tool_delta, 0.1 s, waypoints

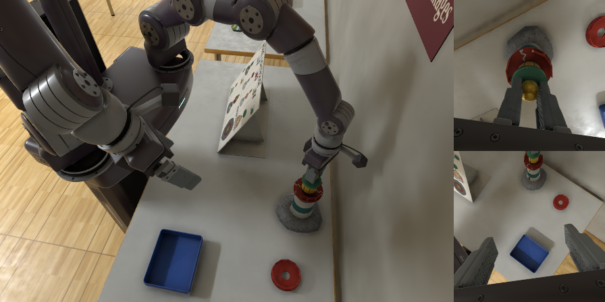R -100 416 304, 42 88 23, 56 -5 -82, 94. L 228 681 448, 0 100 0, -73 0 -69, 23. Base. Camera 917, -2 78 62, 100 3 0

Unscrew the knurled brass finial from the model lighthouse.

R500500500500500500500 L500500501500500501511 B501500500
